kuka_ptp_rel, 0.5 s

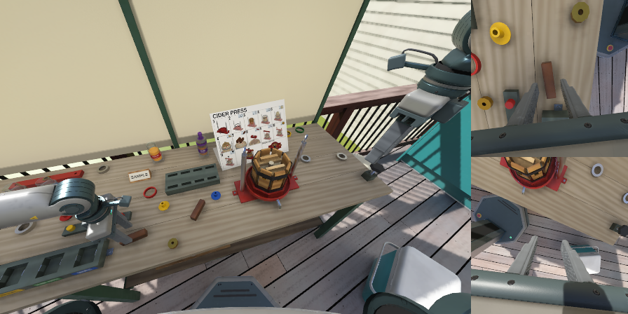R joints 121 72 -94 126 113 -104 -153, 416 -380 376, 0 0 -100, 50 -87 0, 49. L joints 79 81 -107 141 -113 75 -4, 337 386 65, 0 0 -100, -92 -39 0, 46. Torso joints 739. Base. Head -1 46. Camera 134 -2 665, 69 -1 -72, -2 -100 0

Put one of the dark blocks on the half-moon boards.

R: PTP_REL {A1 0.02, A2 0.05, A3 0.01, A4 0.05, A5 0.01, A6 0.00, A7 0.01}
L: PTP_REL {A1 -4.30, A2 -1.82, A3 -1.41, A4 -2.63, A5 -4.73, A6 -3.49, A7 1.13}
